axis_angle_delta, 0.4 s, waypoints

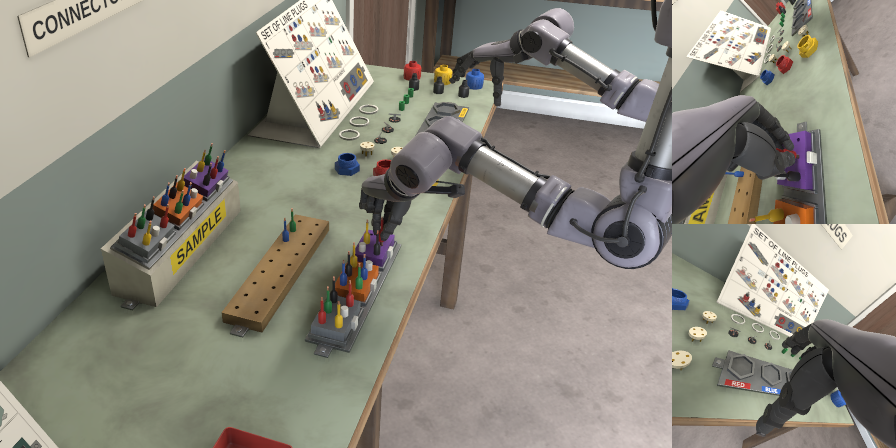R 514 -233 142, 23 0 -97, 97 -10 23, 96, tips 15 -12 123, 26 105 124, 5 106 125, -16 106 122, -40 102 103. L 448 275 62, 15 15 -98, -71 71 0, 2, tips 15 -37 124, 21 -54 125, 5 -55 126, -12 -43 55, -28 -40 51. Base. Camera -78 1185 786, 47 -68 -56, -82 -57 0

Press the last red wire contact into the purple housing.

right position: 0.0 0.0 0.0
left position: -0.1 0.0 -0.9; gripper: 0.0; thumb: 0.2 -3.1 -1.5; index: -0.1 1.6 -0.7; middle: 0.0 2.1 -1.3; ring: 0.0 0.0 0.0; little: 0.0 0.0 0.0
base: 0.0 0.0 0.0
